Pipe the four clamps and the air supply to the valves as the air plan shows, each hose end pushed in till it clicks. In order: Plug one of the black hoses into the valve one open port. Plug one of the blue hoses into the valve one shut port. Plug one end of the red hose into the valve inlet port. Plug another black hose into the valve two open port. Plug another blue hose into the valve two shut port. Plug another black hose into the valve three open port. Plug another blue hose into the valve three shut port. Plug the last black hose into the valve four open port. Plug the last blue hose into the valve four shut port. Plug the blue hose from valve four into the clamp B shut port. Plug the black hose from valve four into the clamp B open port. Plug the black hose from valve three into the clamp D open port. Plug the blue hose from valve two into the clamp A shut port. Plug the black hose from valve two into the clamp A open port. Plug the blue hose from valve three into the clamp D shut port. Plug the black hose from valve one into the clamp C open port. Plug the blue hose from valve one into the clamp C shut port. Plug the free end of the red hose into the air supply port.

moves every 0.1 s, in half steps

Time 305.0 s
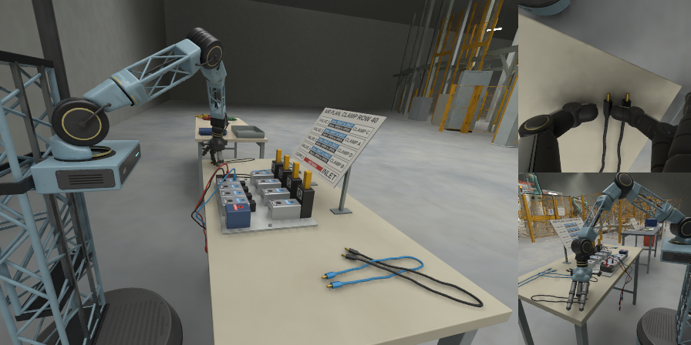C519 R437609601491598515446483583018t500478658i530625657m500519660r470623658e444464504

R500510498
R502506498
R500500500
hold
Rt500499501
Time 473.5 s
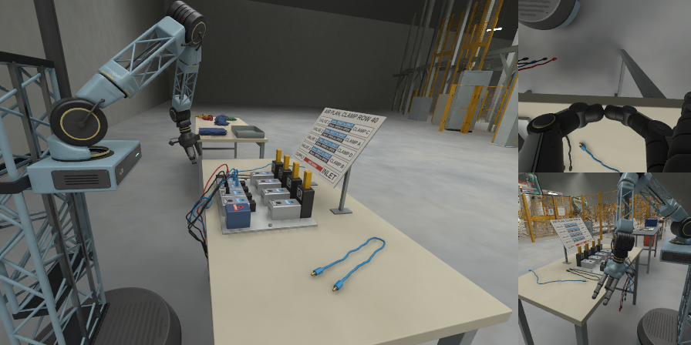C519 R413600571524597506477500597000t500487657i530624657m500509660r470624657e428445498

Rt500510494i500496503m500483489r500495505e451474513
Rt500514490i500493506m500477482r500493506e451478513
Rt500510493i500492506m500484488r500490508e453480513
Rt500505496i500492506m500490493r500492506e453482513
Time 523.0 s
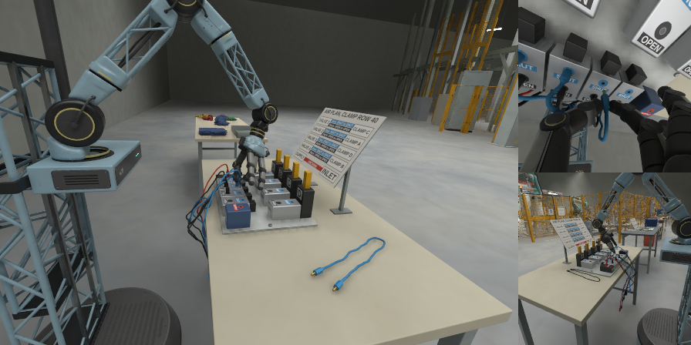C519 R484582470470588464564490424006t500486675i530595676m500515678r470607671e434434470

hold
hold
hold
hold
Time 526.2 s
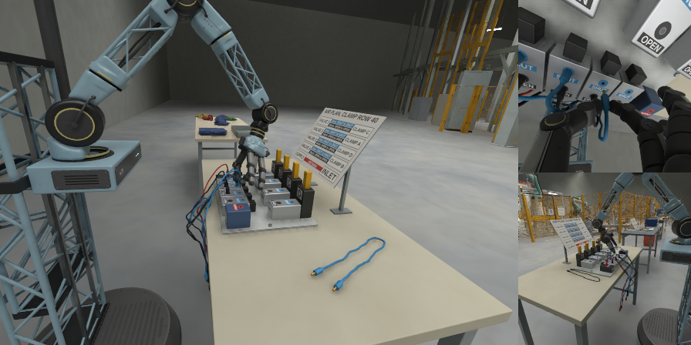C519 R484582470470588464564490424006t500486675i530595676m500515678r470607671e434434470

hold
hold
hold
hold
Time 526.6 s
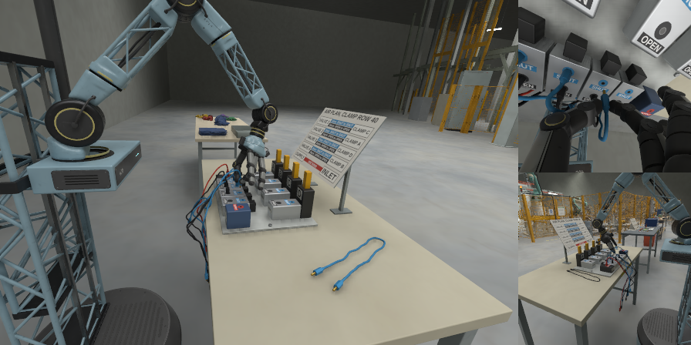C519 R484582470470588464564490424006t500486675i530595676m500515678r470607671e434434470

hold
hold
hold
hold
hold
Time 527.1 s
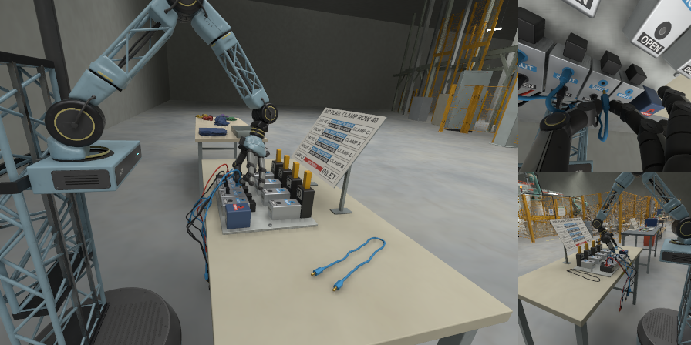C519 R484582470470588464564490424006t500486675i530595676m500515678r470607671e434434470

R500510504498500502500
R505518508494500504500
R507520510494500504500
R505520508494500502500
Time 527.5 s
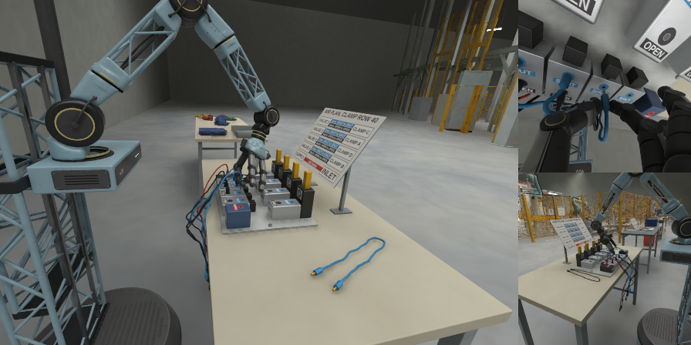C519 R485585471468587462564490424006t500486675i530595676m500515678r470607671e437437472

R500514502
R496512498
R492510497498500500500
R492508495
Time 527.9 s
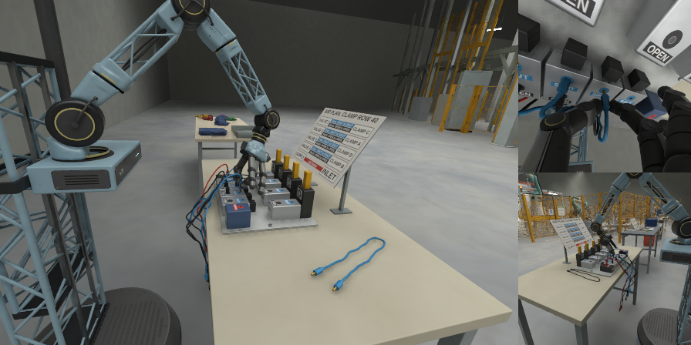C519 R485587471467586461564490424006t500486675i530595676m500515678r470607671e438438473

R494508496
R496508498
R498510500
R498512500
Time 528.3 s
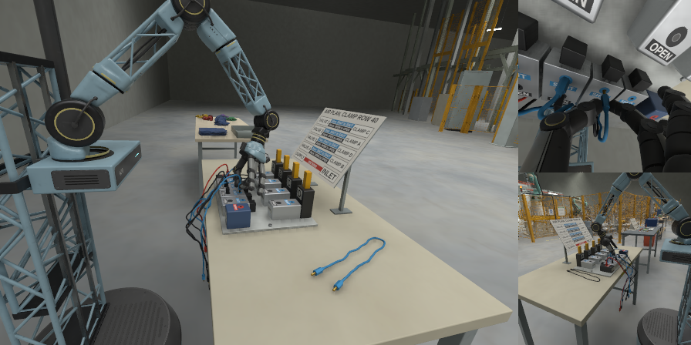C519 R484587471467586462564491424006t500486675i530595676m500515678r470607671e439438473

R500512502
R500514504
hold
hold
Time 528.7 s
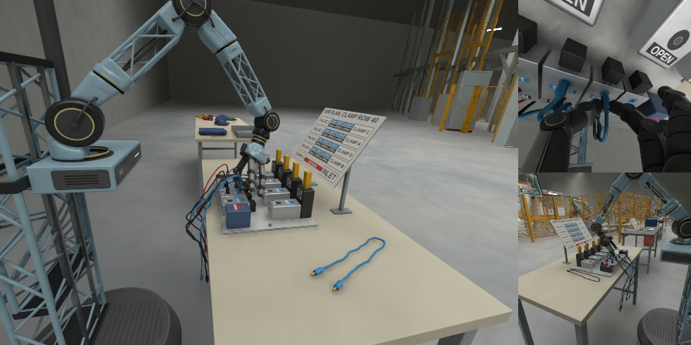C519 R485589471467586462564491424006t500486675i530595676m500515678r470607671e439439473

hold
hold
hold
hold
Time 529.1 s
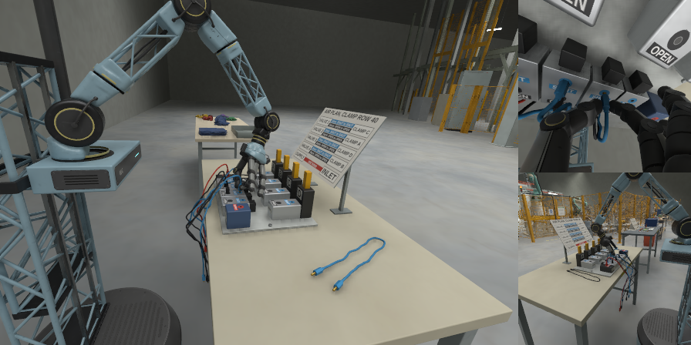C519 R485589471467586462564491424006t500486675i530595676m500515678r470607671e439439473

hold
hold
hold
hold
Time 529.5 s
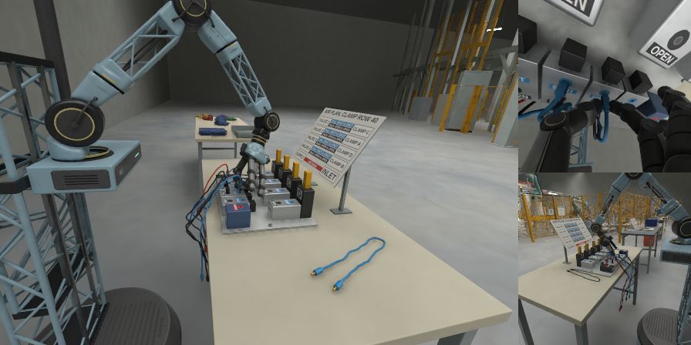C519 R485589471467586461564491424006t500486675i530595676m500515678r470607671e439439473

hold
R498514500
R498522498
R498524498
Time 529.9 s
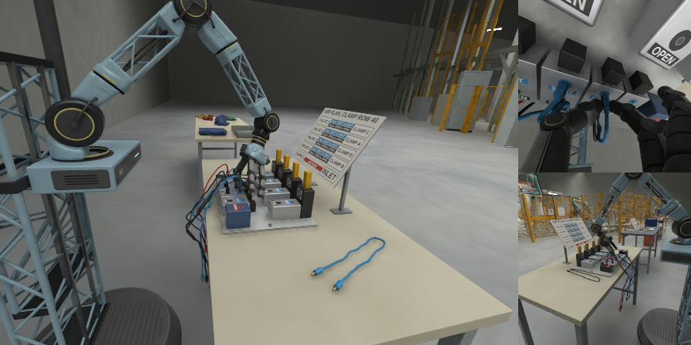C519 R485590471467586462564491424006t500486675i530595676m500515677r470607671e440440473

R500524500
R500526500
R500528500
hold
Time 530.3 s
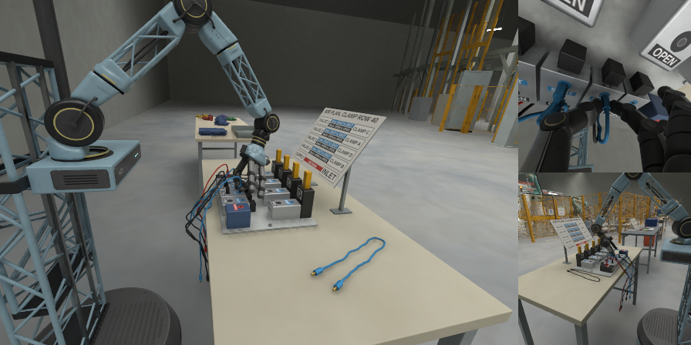C519 R485590471467586462564491424005t500487674i530595676m500515677r470607671e441440473

hold
hold
R500530498
R500534498
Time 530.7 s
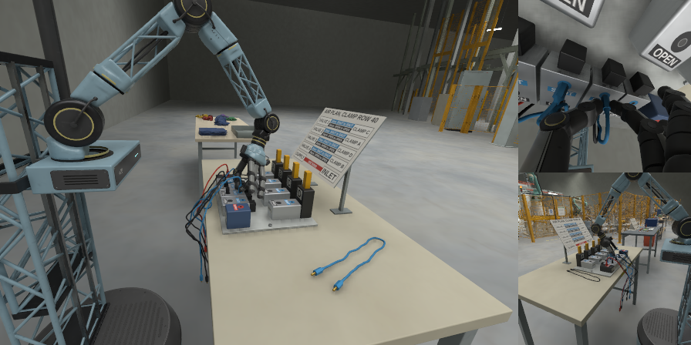C519 R485590471466586462564491424005t500487674i530595676m500516677r470607671e441440473

hold
hold
hold
hold
